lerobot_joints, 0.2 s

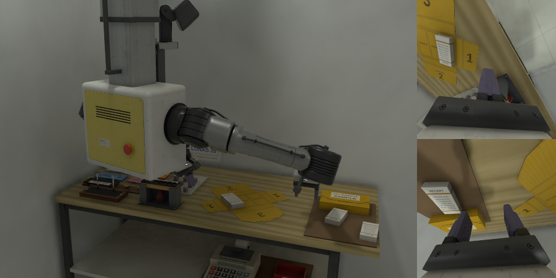R joints 57 65 -75 100 67 -61 23, 527 -391 105, 30 8 -95, -26 97 0, 63. L joints 61 20 -94 136 -136 93 -9, 283 -11 136, 21 -21 -95, -82 50 -29, 0. Torso joints 383. Base. Camera -979 -1010 772, 78 57 -27, 59 -81 1
{"right_j1.pos": 56.9, "right_j2.pos": 65.3, "right_j3.pos": -74.7, "right_j4.pos": 100.5, "right_j5.pos": 66.9, "right_j6.pos": -60.7, "right_j7.pos": 22.7, "right_grip.pos": 67, "left_j1.pos": 60.8, "left_j2.pos": 19.8, "left_j3.pos": -94.4, "left_j4.pos": 135.8, "left_j5.pos": -136.0, "left_j6.pos": 93.2, "left_j7.pos": -9.2, "left_grip.pos": 0, "t1.pos": 382.8, "forward.pos": 0.0, "left.pos": 0.0, "turn_left.pos": 0.0}

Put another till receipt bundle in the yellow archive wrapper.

{"right_j1.pos": 56.1, "right_j2.pos": 67.1, "right_j3.pos": -73.1, "right_j4.pos": 93.9, "right_j5.pos": 69.4, "right_j6.pos": -59.5, "right_j7.pos": 21.9, "right_grip.pos": 67, "left_j1.pos": 60.7, "left_j2.pos": 19.8, "left_j3.pos": -94.4, "left_j4.pos": 135.8, "left_j5.pos": -136.0, "left_j6.pos": 93.2, "left_j7.pos": -9.3, "left_grip.pos": 0, "t1.pos": 382.8, "forward.pos": 0.0, "left.pos": 0.0, "turn_left.pos": 0.0}
